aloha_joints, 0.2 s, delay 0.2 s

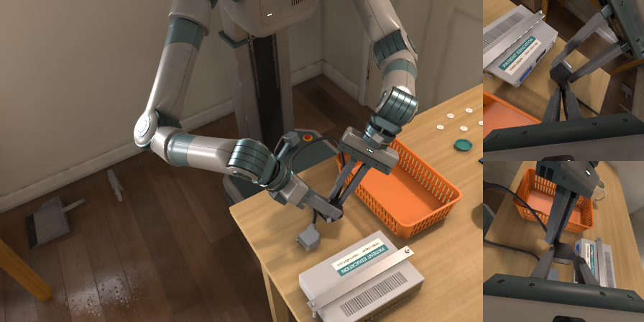R joints 44 46 -32 91 -97 78 -65, 689 -281 111, 28 57 -78, 96 -8 28, 46. L joints 57 -9 -46 62 -121 83 0, 664 -234 90, -3 -57 -82, -77 -52 39, 14. Torso joints 715. Camera 1153 -653 914, -65 25 -72, 49 86 -14
[1.003, -0.165, -0.806, 1.079, -2.109, 1.450, 0.001, 0.11, 0.766, 0.797, -0.565, 1.593, -1.700, 1.356, -1.128, 0.36, 0.715]

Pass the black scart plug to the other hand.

[1.003, -0.165, -0.806, 1.080, -2.109, 1.449, 0.000, 0.00, 0.766, 0.805, -0.560, 1.598, -1.692, 1.361, -1.128, 0.53, 0.715]
